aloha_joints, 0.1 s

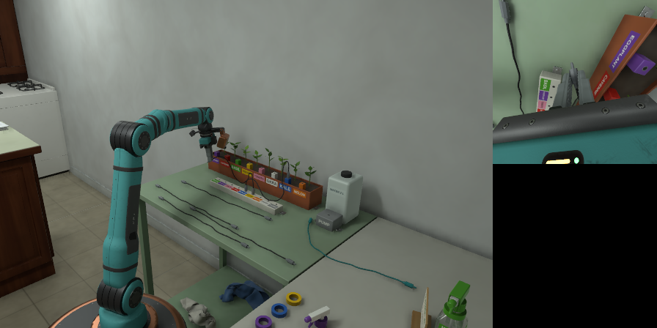R joints -30 10 89 -8 79 82, 687 327 108, 9 -10 -99, 78 63 1, 12. Base. Camera -296 -1232 816, 57 73 -37, 79 -61 1
[-0.523, 0.175, 1.560, -0.136, 1.376, 1.436, 0.11, 0.000, 0.000, 0.000]

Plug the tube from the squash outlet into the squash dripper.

[-0.538, 0.121, 1.625, -0.374, 1.279, 1.315, 0.00, 0.000, 0.000, 0.000]
